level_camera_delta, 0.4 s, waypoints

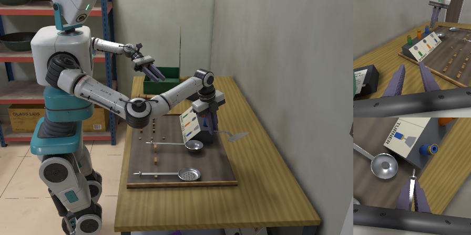R 172 686 1251, 22 96 16, 84 -28 47, 11. L -76 633 1711, 68 43 -59, -65 -1 -76, 39. Base. Camera 794, 1 45 89, 100 -2 0

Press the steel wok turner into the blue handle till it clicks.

R497457514472469469489 L500500500 B500500500
